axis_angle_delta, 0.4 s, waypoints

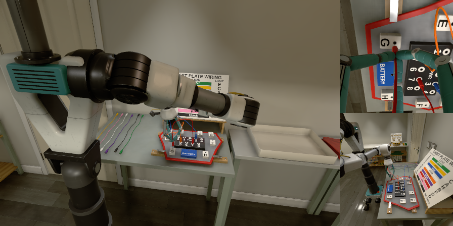R 408 -270 961, 8 -15 -99, 89 -44 14, 2, tips 0 -9 199, 7 1 200, -2 5 199. Base. Camera -415 -365 1549, 88 12 -46, 14 -99 2

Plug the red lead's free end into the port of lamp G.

position: 0.3 -0.2 -0.6; rotation: 0.97 0.26 0.00 3.6; gripper: 0.0; thumb: 0.0 0.2 -0.1; index: -0.5 -0.2 -0.2; middle: 0.2 -0.1 -0.1
base: 0.0 0.0 0.0
